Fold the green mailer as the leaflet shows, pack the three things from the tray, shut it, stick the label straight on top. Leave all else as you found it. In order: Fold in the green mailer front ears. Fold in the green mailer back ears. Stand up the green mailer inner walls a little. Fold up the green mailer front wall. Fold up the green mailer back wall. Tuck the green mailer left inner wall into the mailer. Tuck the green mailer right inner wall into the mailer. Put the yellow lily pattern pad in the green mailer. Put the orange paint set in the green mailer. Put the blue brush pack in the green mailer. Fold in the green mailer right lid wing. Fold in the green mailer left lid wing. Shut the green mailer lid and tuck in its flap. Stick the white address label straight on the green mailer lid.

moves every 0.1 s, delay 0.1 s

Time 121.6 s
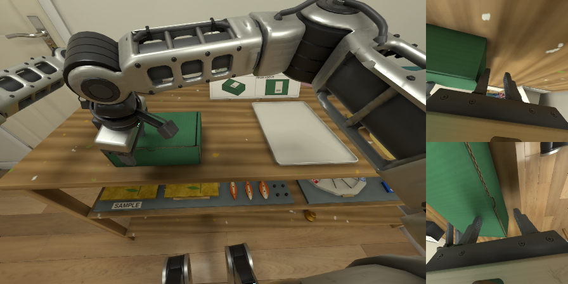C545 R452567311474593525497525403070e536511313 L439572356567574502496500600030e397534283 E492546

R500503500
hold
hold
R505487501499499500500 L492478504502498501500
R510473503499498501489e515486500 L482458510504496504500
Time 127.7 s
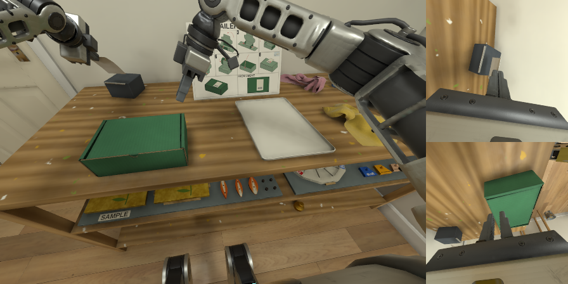C545 R476549343453588492516500401013e564519316 L397537389473560575505423564000e394512279 E492546

R487496510 L524500444499495499500e480491472
R485497510 L525500442499494499500e483494474
R483498508 L525500441499494499500e486496477
R483499506 L525501440499495499500e489496480
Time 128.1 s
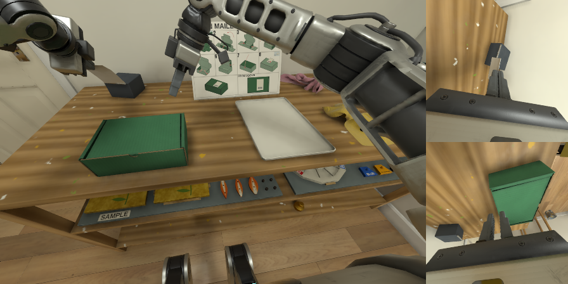C545 R470547347453588492516500401013e556518316 L408537365468560573499423564000e385509266 E492546

R483499504 L526500441499495499500e492495484
R482499502 L528500443499495500500e498492491
R481500500 L533501446499495500500
R481501499 L542502454499495499500
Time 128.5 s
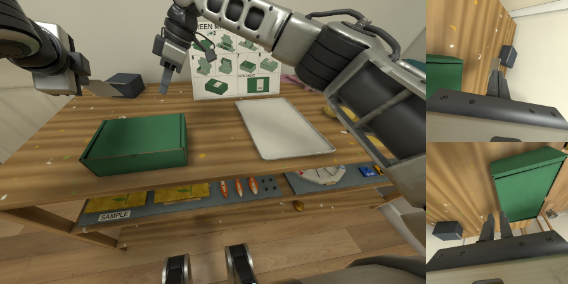C545 R462547349454588492516500401013e547517316 L419537339463561570494423563000e381507259 E492546

R482502498 L552504468
R482502498 L560506481499499500500e544471540
R482502497 L564507490e559459537
R486501497 L552505495e553467526
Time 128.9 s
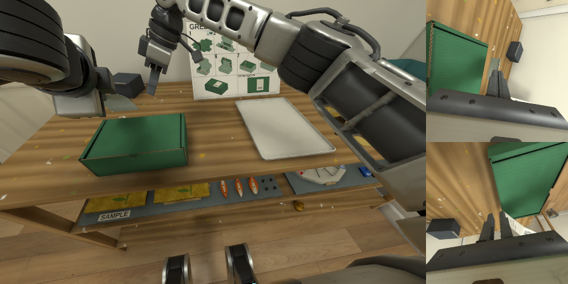C545 R454547348454588492516500401013e538517314 L440539324460561568490423563000e393499270 E492546

R493500499 L527503497e528486512
hold
hold
hold
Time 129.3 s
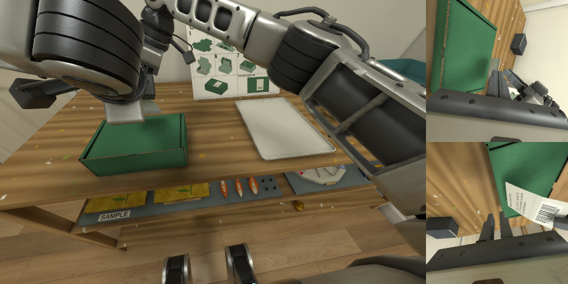C545 R450548347454588492515500401013e534516313 L454540323460561568490423563000e407490277 E492546

hold
hold
L500499501
hold
hold
